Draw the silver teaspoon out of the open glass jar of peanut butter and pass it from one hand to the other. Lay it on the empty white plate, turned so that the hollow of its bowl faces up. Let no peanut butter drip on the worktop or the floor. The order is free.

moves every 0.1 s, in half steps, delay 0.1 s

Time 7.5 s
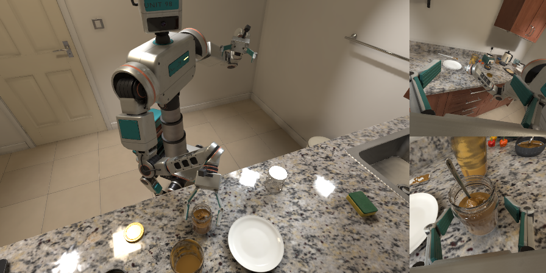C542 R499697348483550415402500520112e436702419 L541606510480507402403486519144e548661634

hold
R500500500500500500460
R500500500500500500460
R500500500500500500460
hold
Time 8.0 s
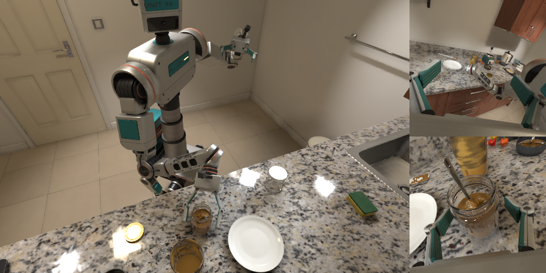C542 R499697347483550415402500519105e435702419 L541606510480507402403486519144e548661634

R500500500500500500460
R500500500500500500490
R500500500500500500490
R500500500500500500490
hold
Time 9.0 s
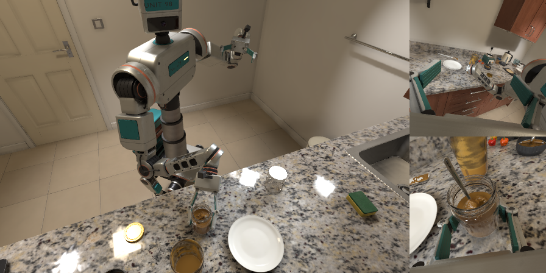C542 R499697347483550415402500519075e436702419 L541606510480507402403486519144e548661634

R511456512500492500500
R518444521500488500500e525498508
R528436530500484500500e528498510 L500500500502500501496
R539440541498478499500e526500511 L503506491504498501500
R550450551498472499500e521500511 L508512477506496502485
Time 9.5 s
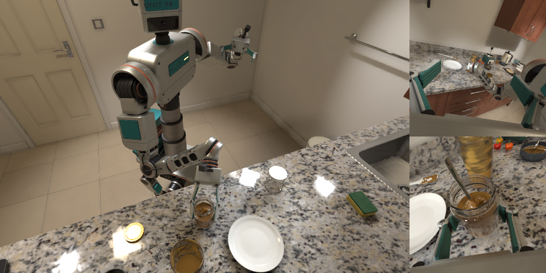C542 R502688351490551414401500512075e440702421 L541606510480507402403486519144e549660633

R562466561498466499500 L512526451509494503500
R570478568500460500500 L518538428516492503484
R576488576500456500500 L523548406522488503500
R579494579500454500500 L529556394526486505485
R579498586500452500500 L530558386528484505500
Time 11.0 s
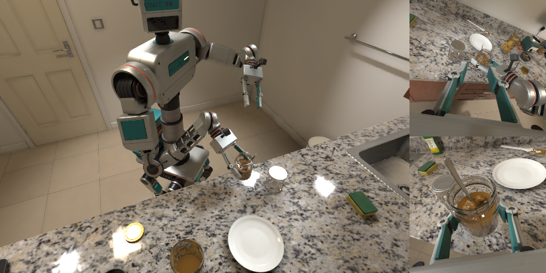C542 R547682402564550441432500426075e442701421 L556638448502553415404477484043e569642574

R540496570501466498500 L524552403524486504496
R529498552500474500500 L519540424518488502500
R519498538500482500500 L513528448512492502500
R511498523 L508514471506494500500
L503506486
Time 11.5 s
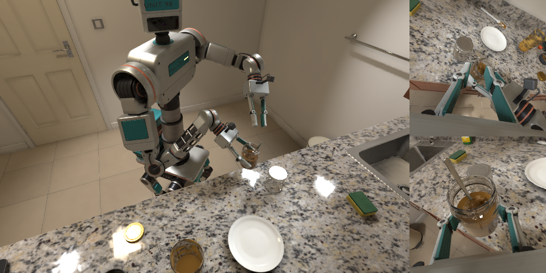C542 R554681415574550456449500414075e443701421 L560647431507565424406478473032e566636558

hold
L498500499500500500500
R498498499
hold
L501502498500502500500
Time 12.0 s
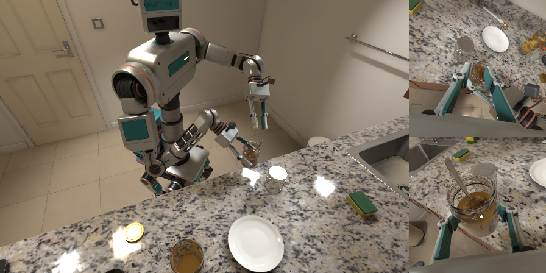C542 R554681416575550457450500414075e443701421 L561647430508566425407478472032e565636557

L503508492
L504516482499506502497
R500498500 L506524470499508502500
L506532462499510504494
L506538456497508503500
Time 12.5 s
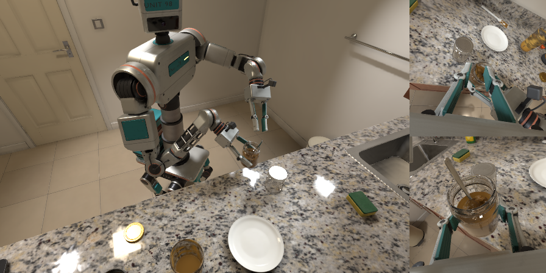C542 R554681415575550457450500414075e443701421 L561650427504566425406477475026e564638554

L506538458497506501500
L505532461
L501524471500502500500
L501518479
hold
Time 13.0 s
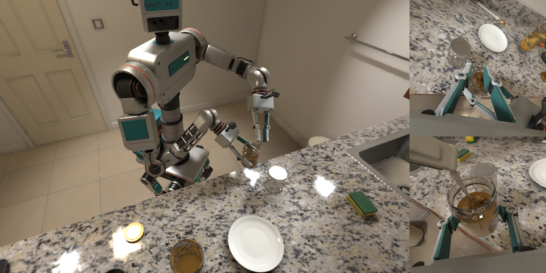C542 R554681415575550457450500414075e443701421 L562657419501565424405476479026e561640548

hold
L501502498
L500500500498500499474
hold
hold
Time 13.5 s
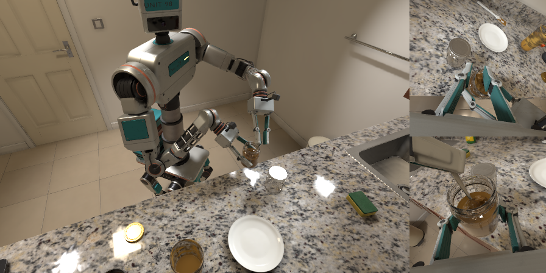C542 R554681415575550457450500414075e443701421 L562658418500565424405476479024e560641548

L500498500500500500500
L500500500
hold
hold
hold
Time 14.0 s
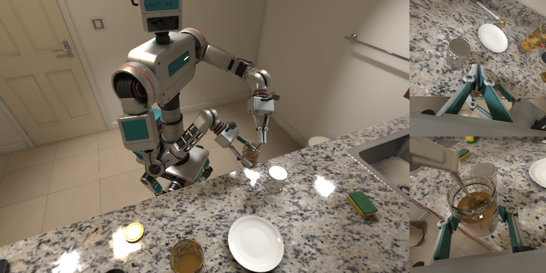C542 R554681415575550457450500414075e443701421 L562658418500565424405476479001e560641548

L500498500
L497496501501500498500
L496492501501500496500
L494488500500500494500
L492484499501500492500
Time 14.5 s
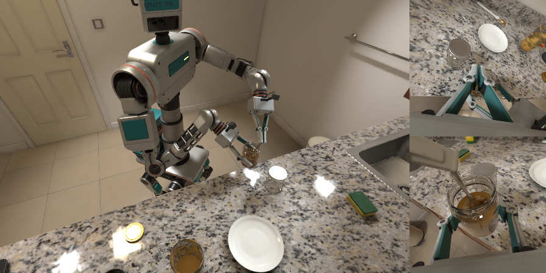C542 R554681415575550457450500414075e443701421 L562657418501565424405477479001e561640548

L490482499501500492500
L489482501501500492500
L489482501501500492500
L489482501501500492500
L489482501503500492500
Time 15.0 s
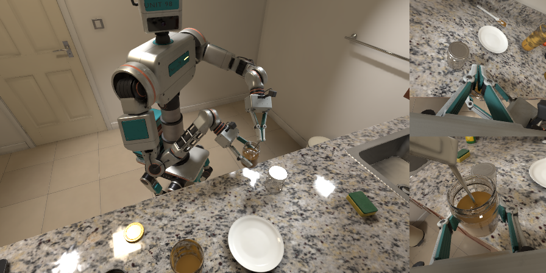C542 R554681415575550457450500414075e443701421 L560654418505565424404483479001e561637547

L490482499503500492500
L490480499501500490500
L489482501501500490500
L489482501501500492500e499490496
L489482501501500492500e498492493
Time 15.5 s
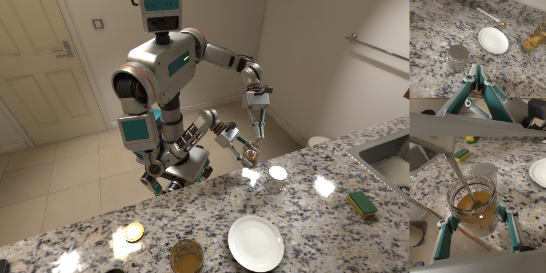C542 R554681415575550457450500414075e443701421 L558650418510565425403490479001e561633546

L490482499501500492500e498490493
L490482499501500490500
L489482501501500490500
L489482501501500492500
L489480501501500492500
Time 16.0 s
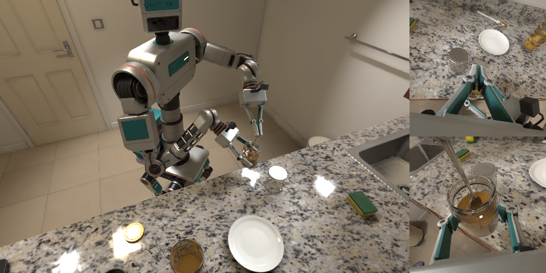C542 R554681415575550457450500414075e443701421 L556647417514565425402496479001e561630545

L491480501503500492500
L489482501503500491500
L490478499501500490500
L490472499501500492500
L490458499501500492500
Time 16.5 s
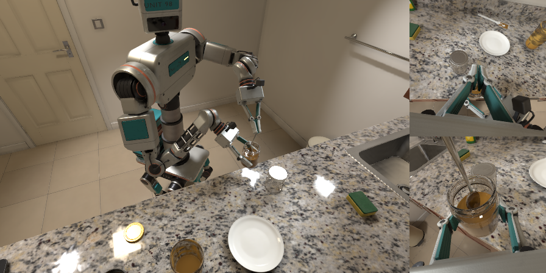C542 R554681415575550457450500414075e443701421 L554642417518565426402503478001e561626544

L492444499503500492500
L490432499503500492500
L492428499502500494500
L494440500
L496456499499500497500
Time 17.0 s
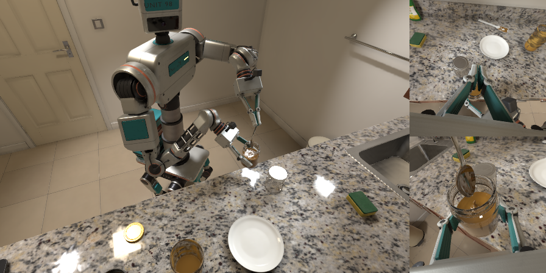C542 R554681415575550457450500414075e443701421 L552630417521565427403508479001e560615541

L498476499
hold
hold
hold
hold
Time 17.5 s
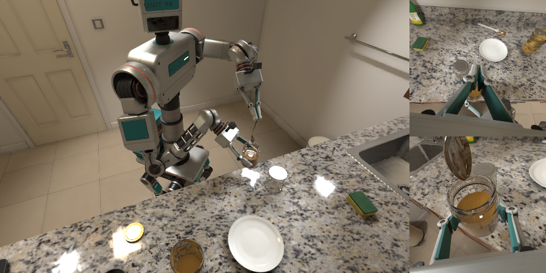C542 R554681415575550457450500414075e443701421 L552626417522564426403509478001e559613541

hold
hold
hold
hold
hold
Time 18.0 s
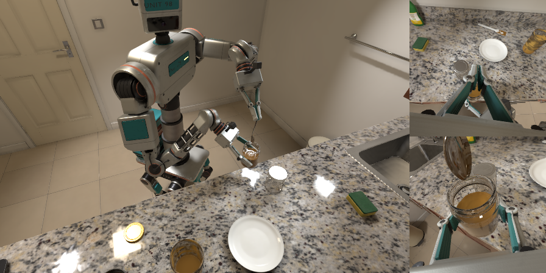C542 R554681415575550457450500414075e443701421 L552626417522564426403509478001e560613541

hold
L504498501499500504500
L509498505497500508500
L518496508494502517500
L526496511492504525500
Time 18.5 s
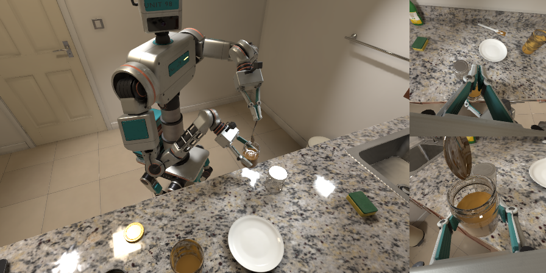C542 R554681415575550457450500414075e443701421 L552626417520564426403506478001e560615542

L533498513487504533500
L540498513485504537500
L542502514484504541500
L544502515484504541500
L541506516484504541500
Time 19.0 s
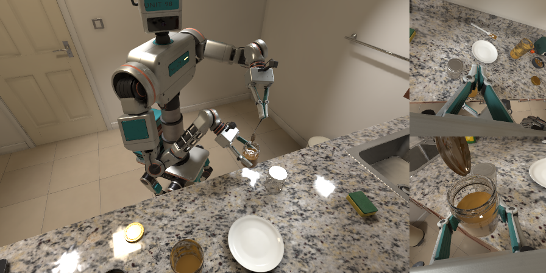C542 R554681415575550457450500414075e443701421 L560625420502560420404480482001e563626548

L541508516482504540500
L538510513482504540500
L536514512484504541500
L537516510484506541500
L535518510483506543500
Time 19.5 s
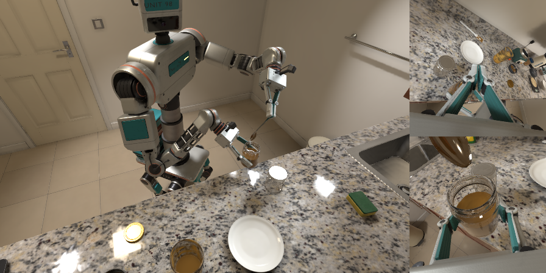C542 R554681415575550457450500414075e443701421 L568628423483549414414450489001e563637551

L533520509483504543500
R498498499 L531524508484504541500
R494498492500504500500 L527526507484504541500
R489498482500508500500 L525526506484504541500
R480498466500516500500 L524528504484504541500
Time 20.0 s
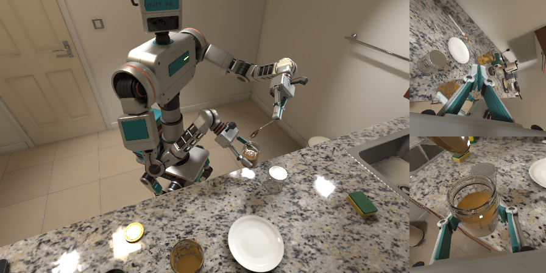C542 R554681415574550456449500414075e443701421 L575632424468531411433426499001e560647550

R469498447500524500500 L522530503484504541500
R458498431500532500500 L518530502485504539500
R448498415500540500500 L515526501486504535500
R443498407498544499500 L511520499489502526500
R439500406498546499500e492498493 L506514500492502518500
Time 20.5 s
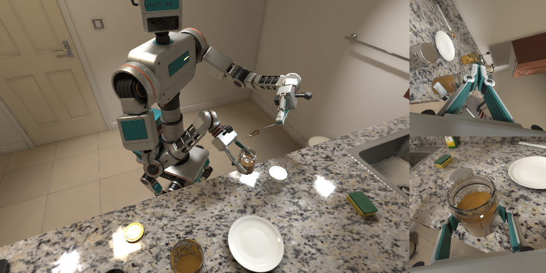C542 R546681402564550442433501426075e441701420 L579638425459511410456410509001e556653547

R435500406500546500500e494498494
R433500406500548500500e496498494 L502504501
R430500407500548500500e499500497
R430500409500548500500
R426500412500548500500
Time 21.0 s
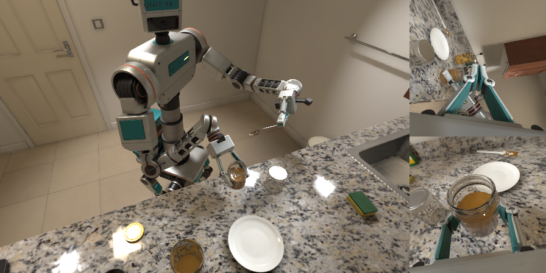C542 R533682382542550424412501452075e440701419 L580640425458506410462408512001e555654547

R424500413499548502500
R423498417499546502500
R422500419499546502500
R421500421500546500500
R421504423498546499500e508498501
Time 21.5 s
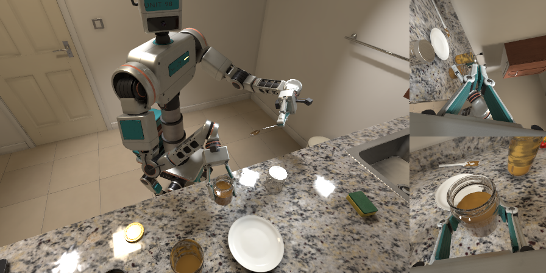C542 R517682365515550415401500483075e441702421 L580640424458507410462408511001e555654547

R427510429498544499500e502498494
R434522438497538501500
R446534448500532500500
R457546458500526500500
R468550468500518500500
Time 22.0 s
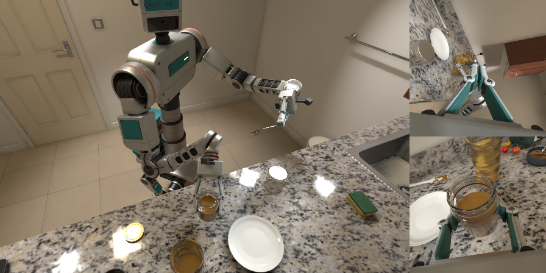C542 R503687351490550414401501511075e439701419 L580640425458507410462408511001e555654547

R478550478500512500500
R487542487500508500500
R492532493
R497520497
R500512500
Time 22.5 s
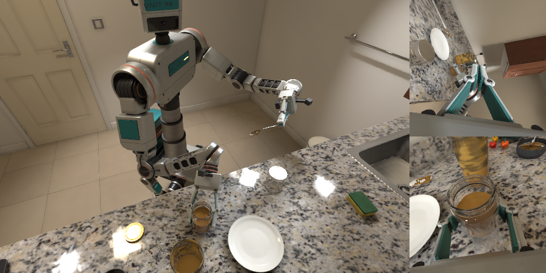C542 R499696347484550415402501519075e435701417 L580640424458507410462408511001e555654547

hold
hold
hold
hold
R500502500500500500540
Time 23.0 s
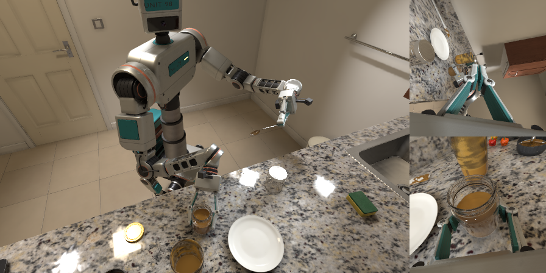C542 R499697347484550415402501519075e435701417 L580640424458507410462408511001e555654547

hold
hold
hold
hold
hold
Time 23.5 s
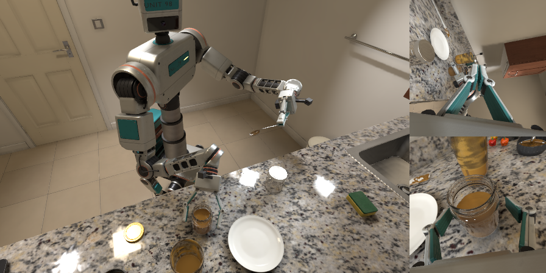C542 R499698347484550415402501519116e435701417 L580639425458507410462408511001e555654547

R499500502
R500492506
R501482515
R504462531
R509444547499500502500
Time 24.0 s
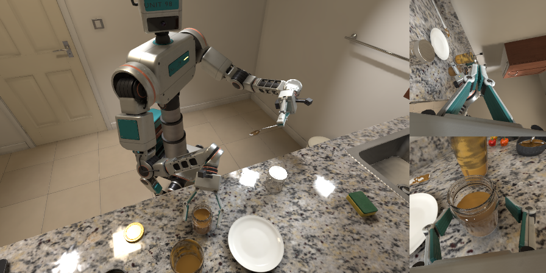C542 R499696348484550415402501519116e437702420 L580640425458507410462408511001e555654547

R511428561
R513418568499500502497
R516418566499496502500
R520422560499490502494
R528432548499480504500
